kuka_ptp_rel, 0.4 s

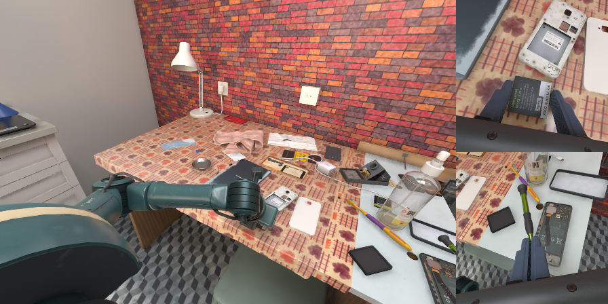R joints 63 77 -62 131 -110 53 24, 452 -222 123, 58 39 -71, 55 -84 -1, 1. L joints 49 49 -63 126 -147 89 69, 464 191 19, 57 4 -82, 6 -100 -1, 54. Torso joints 253. Base. Head 35 30. Camera 103 52 455, 71 49 -51, 57 -82 0

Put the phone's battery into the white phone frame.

R: GRIP(0.2)
L: PTP_REL {A1 3.19, A2 0.10, A3 2.22, A4 0.50, A5 5.64, A6 2.33, A7 -3.19}
L: GRIP(50.2)
